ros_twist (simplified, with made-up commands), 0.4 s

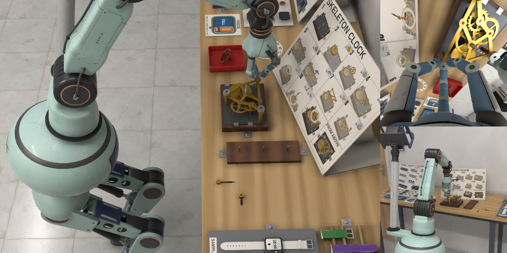R 475 53 93, 0 -1 -100, -99 13 0, 14, tips 0 -15 147, 13 7 147, -13 8 146. Base. Camera 302 -1231 1315, -2 66 -75, 100 -2 -4

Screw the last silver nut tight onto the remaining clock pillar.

twist: {linear: {x: 0.001, y: 0.001, z: -0.021}, angular: {x: 0.00, y: 0.00, z: 0.00}}
gripper: {position: 0.000}
thumb: {thumb_x: 0.000, thumb_y: 0.000, thumb_z: 0.000}
index: {index_x: 0.000, index_y: 0.000, index_z: 0.000}
middle: {middle_x: 0.000, middle_y: 0.000, middle_z: 0.000}
cmd_vel: {linear: {x: 0.000, y: 0.000}, angular: {z: 0.000}}
